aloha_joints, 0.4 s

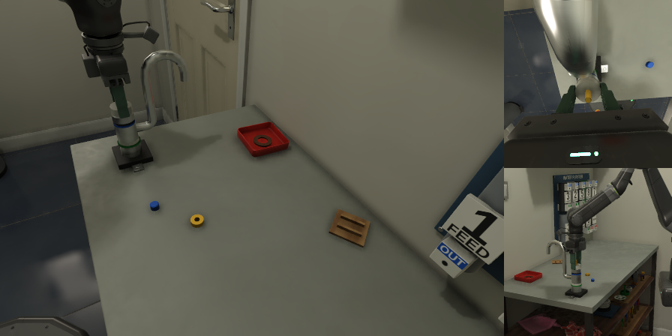R joints -14 39 87 0 54 31, 559 61 140, 0 0 -100, -29 -96 0, 43. Torso joints 452. Base. Camera 324 -521 481, 58 48 -66, 68 -73 7
[-0.251, 0.689, 1.510, 0.000, 0.940, 0.549, 0.39, 0.452, 0.000, 0.000, 0.000]

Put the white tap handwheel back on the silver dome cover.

[-0.251, 0.685, 1.509, -0.001, 0.946, 0.549, 0.51, 0.452, 0.000, 0.000, 0.000]
